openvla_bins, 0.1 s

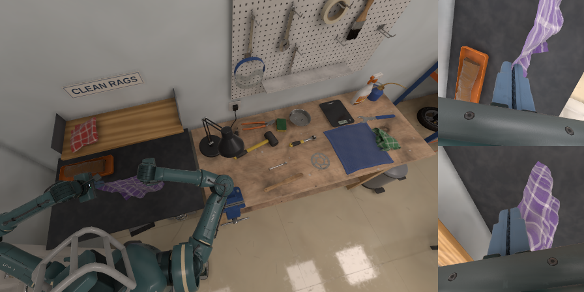R -306 119 952, -19 11 98, 19 98 -7, 2. L -542 174 935, 6 5 100, 30 95 -7, 2. Base. Camera 1218, -4 -47 -88

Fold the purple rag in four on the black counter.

128 128 128 128 128 128 0 128 128 128 128 128 128 0 128 128 128
